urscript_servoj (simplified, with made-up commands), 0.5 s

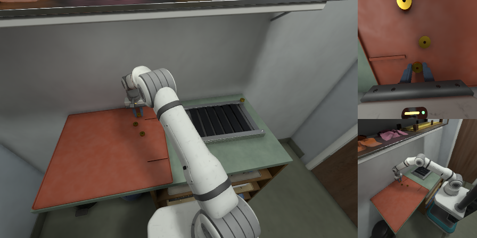R joints -21 57 65 0 57 20, 705 243 849, 0 0 -100, -1 100 0, 27. Torso joints 488. Base. Camera 3 135 1519, 67 -13 -73, -19 -98 0
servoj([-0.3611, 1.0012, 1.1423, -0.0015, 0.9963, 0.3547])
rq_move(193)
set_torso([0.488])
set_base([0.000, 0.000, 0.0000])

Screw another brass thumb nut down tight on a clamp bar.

servoj([-0.2424, 0.8661, 1.2588, 0.0007, 1.0114, -0.0294])
rq_move(254)
